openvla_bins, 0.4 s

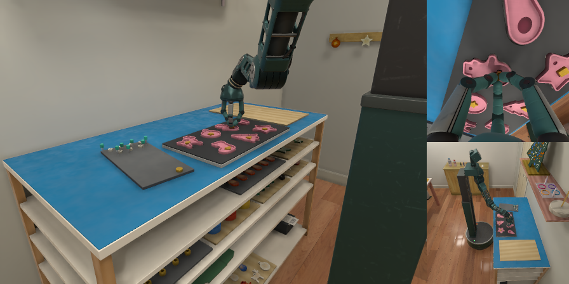R 76 -80 1067, 0 94 34, 76 22 -61, 6, tips 0 -10 153, 10 6 154, -11 6 153. Base. Camera 1115, -1 -94 -34

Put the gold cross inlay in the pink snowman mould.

128 131 129 128 128 128 0 128 126 128 130 130 129 126 130 129 128 128 128
